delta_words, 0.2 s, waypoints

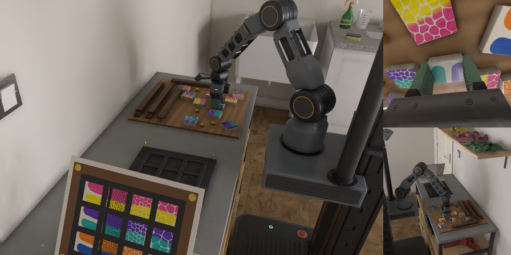R 141 708 1315, 0 100 0, 31 0 95, 51. Base. Camera 737, 2 54 84, 100 -4 0

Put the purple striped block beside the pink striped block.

R left 14 up 35 near 39 tipaway 0 close 10 B500500500
